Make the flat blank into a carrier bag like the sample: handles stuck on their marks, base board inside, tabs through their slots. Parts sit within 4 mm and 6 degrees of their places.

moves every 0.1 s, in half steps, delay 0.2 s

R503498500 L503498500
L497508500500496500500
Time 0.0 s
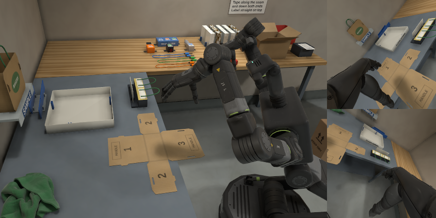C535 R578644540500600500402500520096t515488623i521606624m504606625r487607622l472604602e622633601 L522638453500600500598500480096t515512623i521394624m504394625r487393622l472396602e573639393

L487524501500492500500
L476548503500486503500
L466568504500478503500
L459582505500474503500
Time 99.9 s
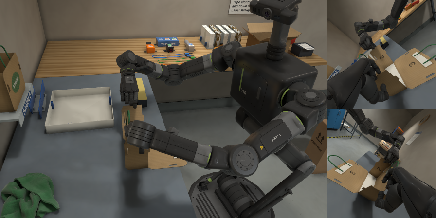C535 R476668476507594465518465408013t517529603i517570608m506544575r490540566l478539560e520668553 L486670424495598520519521404017t517476606i517430608m506457574r490460566l478461559e563648387

R509494462490500498500t500495503
R508498471493502498500t500494504
R505500476493502498500t500493504
R505496482t500497501
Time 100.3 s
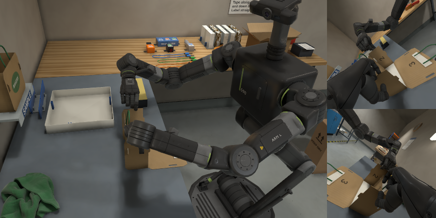C535 R477665467508590457517457412013t517529604i517570607m506544575r490540566l478539560e519670548 L486670424495598520519521404017t517476606i517430608m506457574r490460566l478461559e563648387

R505494485496500498500t501500499
hold
hold
Rt500501499
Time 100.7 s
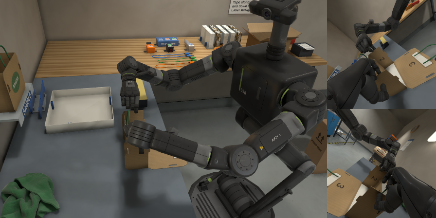C535 R478665462509589454516454413019t517523608i517570607m506544575r490540566l478539560e520671546 L486670424495598520519521404017t517476606i517430608m506457574r490460566l478461559e563649387

Lm501499503
hold
R501500501503500503500t500501499 Lt499505500i499495500
R501502504508500503500 Lt499508501i499493500
R500504508517500504500 L506498503
R499506514525500504500 L511484503t499504500
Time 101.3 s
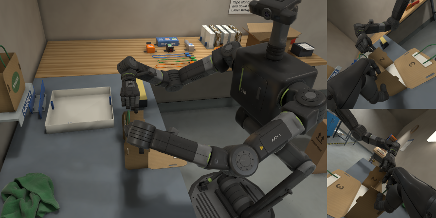C535 R478665462509589455516454413019t517523606i517570608m506544575r490540566l478539560e520671546 L486670424495598520519521404019t517477606i517429608m507456574r490460566l478461559e563649387

R499508517529502506500 L529474506499496499500m499500501
R501508516529502506500 L558474510499488499500m499500499
R502508511522500504500 L575484511497478500500m500501498
R503510503513500502500 L570492509497468500500
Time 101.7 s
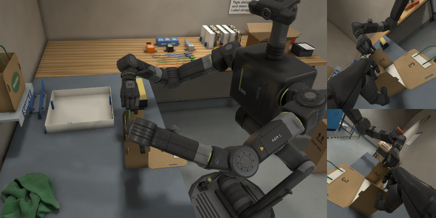C535 R478667465506595468517468407018t517524606i517570607m506544575r490540566l478539560e517667547 L488668425496598520520520404029t516484607i516423608m506456577r490460566l478461559e564649385

R503516497507500502500 L559496508496462498500
R502518493 L553498508497460497500m500500499
R503514494 L552500510497460497500
R503512497m500500502 L552502510497460497500
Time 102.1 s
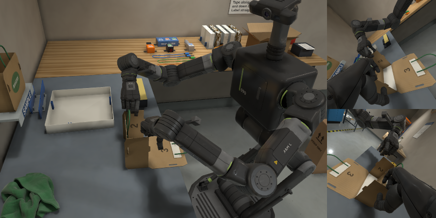C535 R478670467504598479517479404018t517524606i517570608m506544574r490540566l478539560e516665546 L501666426492598516539518410029t516484607i516423608m506457575r490460566l478461559e576657375

R501512499 L550508511499460499500
L546516512500460500500
L543528515501460501500
Rm500500504 L537540517504460504500
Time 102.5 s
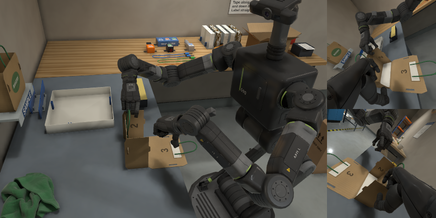C535 R478670466503598479518479404018t517524606i517570607m506544571r490540566l478539560e516665546 L511667428490599511563515424029t516484607i516423608m506456574r490460566l478461559e587661369

Rm500501505 L534548520505462506500
L534552520507460507500
Rm500501506 L533552521505462509500
L532554520505462509500
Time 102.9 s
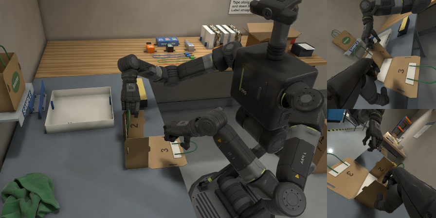C535 R478670466503598479518479404018t517524606i517570607m506544571r490540566l478539560e516665546 L519674431484598510581519444029t516484607i516423608m506456574r490460566l478461559e597668367

Rm499501506 L530556521504462510500
Rm499501507 L530560521504460510500
L526568520502466509500
Rm500501507 L518584514501476507500
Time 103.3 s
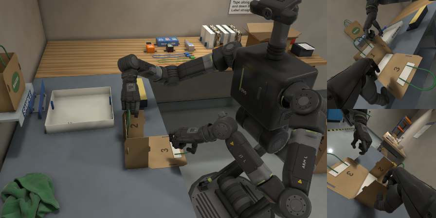C535 R478670466503598479518479404018t517524606i517570607m507544571r490540566l478539560e516665546 L525685435476597508591526469029t516484607i516423608m506456574r490460566l478461559e607679371

Rm500501508 L508584506498486504500e553530525
L500568500e536514513
L497540497e517506504
Rm500501507 L497518497e508504500
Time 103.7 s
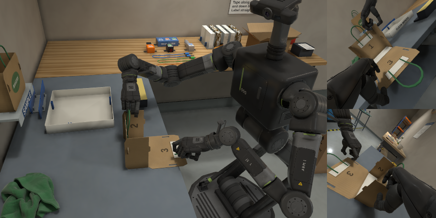C535 R478670466503598479517479404018t517524606i517570607m506543573r490540566l478539560e516665546 L529701439470595504594530486029t516484607i516423608m506456574r490460566l478461559e618689379

L499504499
hold
Rm499502507
hold
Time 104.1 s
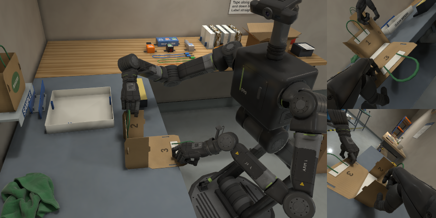C535 R478670466503598479517479404017t517524606i517570607m507542574r490540566l478539560e516665546 L528706438470595504594531487029t516484607i516423608m506456574r490460566l478461559e620690380

hold
L497500497
hold
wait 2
L486502499
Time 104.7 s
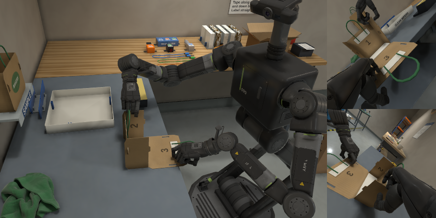C535 R478670466503598479517479404017t517524606i517570607m506542574r490540566l478539560e516665546 L528707438470595504594531487029t516484607i516423608m506456574r490460566l478461559e620690380

Rm500503507 L477502499
L477500499
L486498496
L493490498i500499500
L496482498
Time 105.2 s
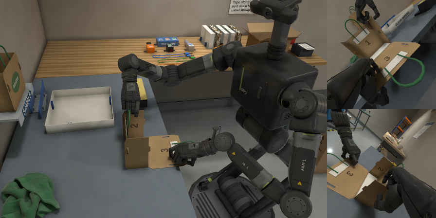C535 R478670466503598479517479404017t517524606i517570607m506543574r490540566l478539560e516665546 L525707438470595504594530486029t516484607i516423608m506456574r490460566l478461559e618690380

L496470498
L494458497501498501500
L490442495503492506500
Rm500502506 L485432492502484509500t501500500
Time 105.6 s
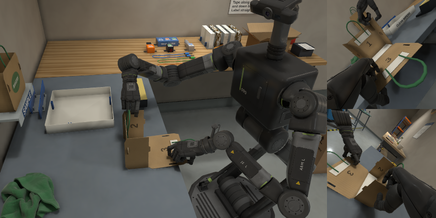C535 R478670467503598479517479404017t517524606i517570607m506543574r490540566l478539560e516665546 L524704438470595504594531487029t516484607i516423608m506456574r490460566l478461559e616690380

L474422489499480511500
L461418487499478511500e435494521
L451420485499478511500t500499500e427488523
L444426483499476511500e427486526
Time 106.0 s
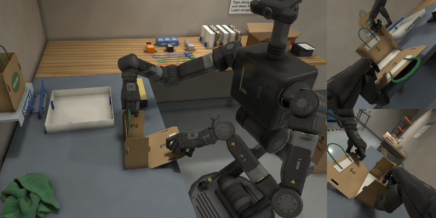C535 R478670466503598479517479404018t517524606i517570607m506543574r490540566l478539560e516665546 L520691437464593501593536495029t516484607i516423608m506456574r490460566l478461559e609690383

L440436484498476513500
L437446484498478513500
L441460486
L451472488
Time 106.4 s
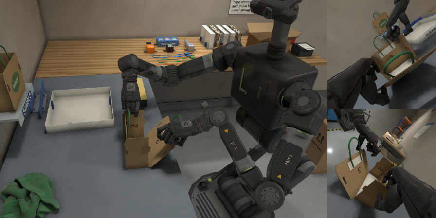C535 R478670466503598479517479404018t517524606i517570607m506543574r490540566l478539560e516665546 L509676433457590495589543510029t516483607i516422608m506456574r490460566l478461559e594687388

L472484493
hold
L499498499
Lt499500499
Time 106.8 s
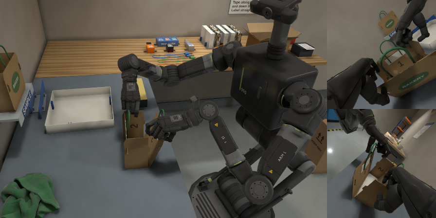C535 R478670466503598479518479404018t517524606i517570607m506543574r490540566l478539560e516665546 L500670431455589492588546515029t516483607i516422608m506456574r490460566l478461559e587684391

hold
L501500499
hold
L503500497
hold
L501500499t500501500
hold
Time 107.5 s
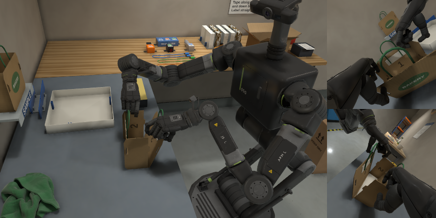C535 R478670466503598479518479404018t517524606i517570607m506543574r490540566l478539560e516665546 L500670431454589492587546514029t516483607i516422608m506456574r490460566l478461559e587684391

hold
Rm499501505
L496492498t500507506i499495506
L489478499501502499500t500513514i499489515
L482470498500502497500t499517516i499485516
L475472496502500496500t496518511i500484510
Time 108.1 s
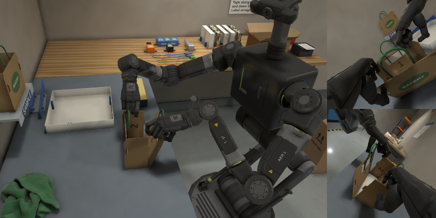C535 R478670466503598479518479404018t517524606i517570607m506543574r490540566l478539560e516665546 L500669431454589492587546514031t516485608i516421609m506456574r490460566l478461559e586684391

L471478494502500496500t500514504i500486503
L468482494502500496500t501509499i501490499
Rm501501506 L471486494500500497500t503506498i500494499
L475490493500500497500
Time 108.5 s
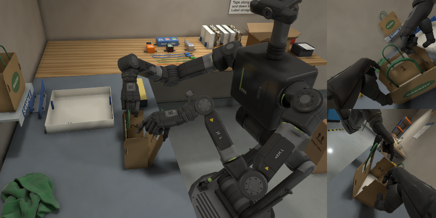C535 R478670466503598479518479404018t517524606i517570607m506543574r490540566l478539560e516665546 L495664431457590493589544514065t513508624i515401625m506456574r490460566l478461559e580680392

L482494495500500497500
L486496496502500496500t501499500
L487498498502500496500t501497501
L489498497502500496500t502496501
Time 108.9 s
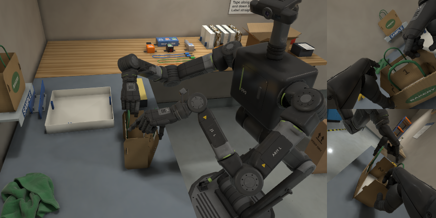C535 R478670466503598479518479404018t517524606i517570608m507543574r490540566l478539560e516665546 L490662430459591493590542514074t516515622i515394624m506456574r490460566l478461559e577677393

Rm499500506 L486498496500500492500t503495501e485478492
L483502496502500485500e475460485
L482506495504500478500t502496501e470450482
Rm499501505 L483508496504500475500t502497501e470448484
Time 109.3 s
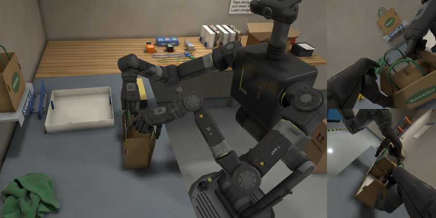C535 R478670466503598479518479404018t517524606i517570608m507543574r490540566l478539560e516665546 L487662430463593494592538514071t517512622i515395624m506456574r490460566l478461559e574674393

L486510496504500475500t502497501e472454493
L489510497504500475500e476460497
L493512498506500473500t500499500e479460498
L494510497504500475500e479456495
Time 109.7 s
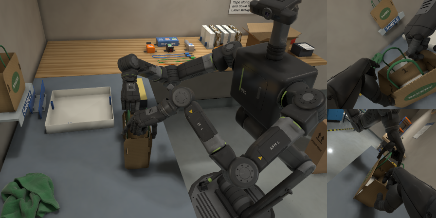C535 R478670466503598479518479404017t517524606i517570608m506543574r490540566l478539560e516665546 L484664429478598496596522515069t519509623i515395624m506456574r490460566l478461559e568664390

L496508498504500480500t499500499e485464495
Rm500501505 L499502499502500490500t499499500
hold
Rm501501506 L501498499t500499501
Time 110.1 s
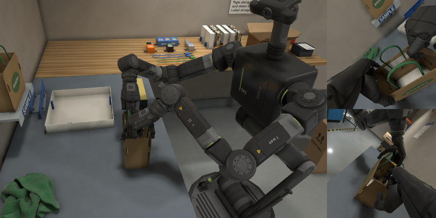C535 R478670466503598479518479404017t517524606i517570608m506543574r490540566l478539560e516665546 L483667429496600499599505515068t520508623i515395624m506456574r490460566l478461559e564657389

Lt499499500
Lt499499500
hold
Lt497493502i500504501
Lt497494502
Li500505501
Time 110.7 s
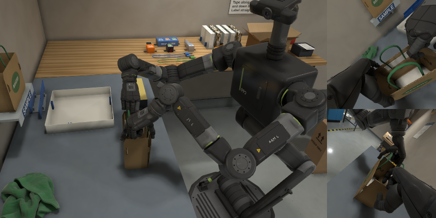C535 R478670466503598479518479404017t517524606i517570607m507543574r490540566l478539560e516665546 L483667429497600499599503515068t518508623i515395624m506456574r490460566l478461559e564656389

Lt498498500i500508501
Rm499501505 Lt499500500
Lt499498500i500503501
Lt500490502i500507502m500500498r500500498l501500499
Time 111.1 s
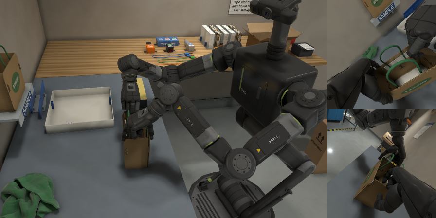C535 R478670466503598479518479404017t517524606i517570607m507543574r490540566l478539560e516665546 L483667429497600499599503515059t516503624i515402625m506456574r490460566l478461559e564656389

Lt500483501i500514502m500500497r500500497l501500497
Lt501481501i501518502m500500497
Li501515501m500500497r500500497
Lt501485500i501514500m500500497r500500497l500500498
Rm499501506 Lm500500497l501500498
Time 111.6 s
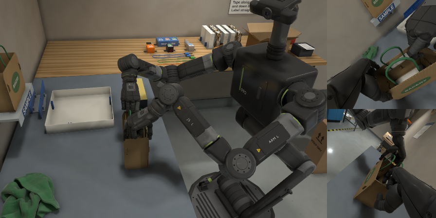C535 R478670466503598479518479404017t517524606i517570607m506543574r490540566l478539560e516665546 L483667429497600499599503515050t516497625i515408627m506456571r490460563l479460557e564656389

Lm500500497r500500497l501499498
Lm500500497r500500497l500499498
hold
Lm500500497r499499497l500500498
Rm500501506
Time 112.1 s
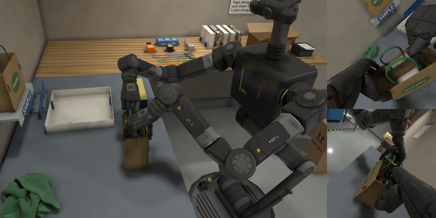C535 R478670466503598479518479404017t517524606i517570608m505543574r490540566l478539560e516665546 L483667429497600499599503515049t516497625i515408626m506456567r491460559l479460554e564656389

Lt500488500i500512501
R503512500 Lt500495500i500505500m500500501r500500501
R503510500 L501496499t500501500i500499500l500500501
R503504500m501501506 L501488499
R503494500 L501480499t500501500i500498500e496480493
R504474504 L504462496t500502500i500498500e495460483
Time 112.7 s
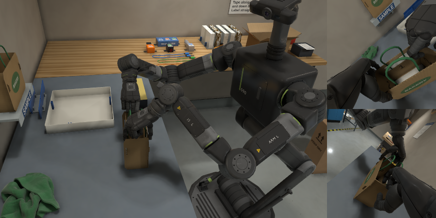C535 R478670466503598479518479404017t517524606i517570608m506543574r490540566l478539560e516665546 L483667429497600499599503515052t516498625i515407626m506456565r490459558l479460553e564656389

R505452512 L509446486t500504500i500495500m500500501e495454480
R509440543m500500497 L525440459t500506500i500495500m500500504r500500502l501501502
R515448576m500500495 L539450430t499506500i500496500m500500506l501502503
R515458594 L545458413i500498500m500500506r500501506l501502503
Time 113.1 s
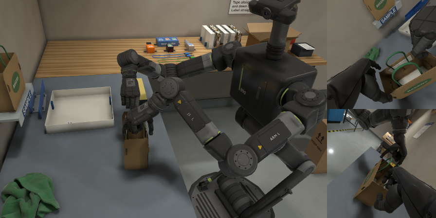C535 R478664468504598480518479404018t517524606i517570608m507544579r490540566l478539560e515662546 L484659427497600499599503515057t516502625i515402626m506456566r490459559l478460553e563650387

R515462594 L542462413m500500505l500501503
R512468576 L536470430t500501500r500500504
R510476556 L525476447r500500502
R507486531 L516486470l500500501
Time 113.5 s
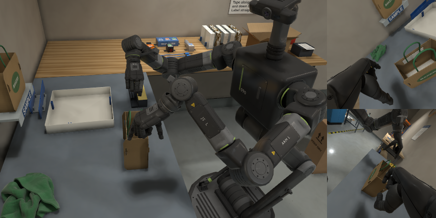C535 R480655486503598480517479404018t517524606i517570608m507544575r490540566l478539560e517660558 L492650411496600499599504515063t515506625i515400625m506456573r490460564l479462557e570647377

L508494488r500500501l500500501
hold
R501498499 Ll501499501
hold
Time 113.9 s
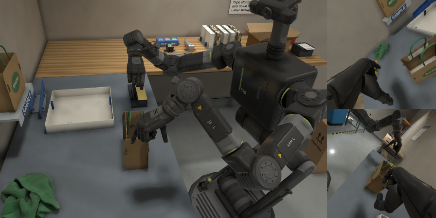C535 R481653492504598480517479404018t517524606i517570608m507544575r490540566l478539560e518658563 L495648405497600499599503515064t515507624i515400625m506456574r490460566l478462558e573646373

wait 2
L503496500
R504498499
hold
L503498500
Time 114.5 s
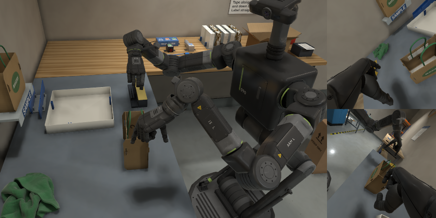C535 R481653492504598480517479404018t517524606i517570608m507544575r490540566l478539560e518658563 L495648405497600499599503515064t515507624i515400625m506456574r490460566l479461559e573646373

hold
hold
hold
hold
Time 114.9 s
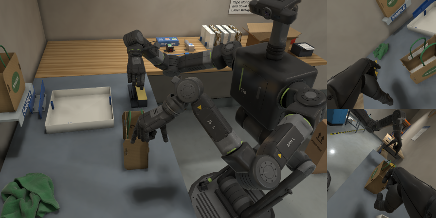C535 R481653492504598480517479404018t517524606i517570608m507544575r490540566l478539560e518658563 L495648405497600499599503515064t515507624i515400625m506456574r490460566l479461559e573646373

hold
hold
hold
hold
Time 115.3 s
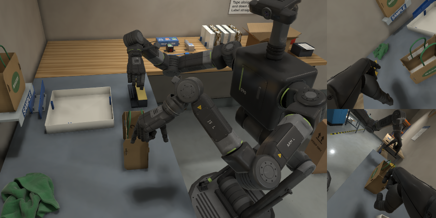C535 R481653492504598480517479404018t517524606i517570608m507544575r490540566l478539560e518658563 L495648405497600499599503515064t515507624i515400625m506456574r490460566l479461559e573646373

done
